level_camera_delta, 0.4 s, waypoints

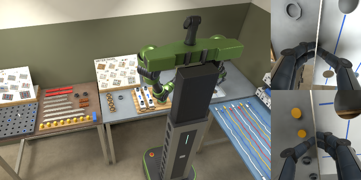R 782 1320 1498, 0 100 0, -98 0 -19, 0, tips 0 -6 145, 12 7 146, -12 7 146. L 471 1321 1436, -1 100 0, 98 1 19, 0, tips 0 7 144, 12 -7 146, -12 -7 146. Base. Camera 1423, -1 68 73, 100 2 0

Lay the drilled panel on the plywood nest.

R445443510500499500501t500531479i500474485m500477486 L446442508500499500501t500471480i500524486m500524486 B500500500
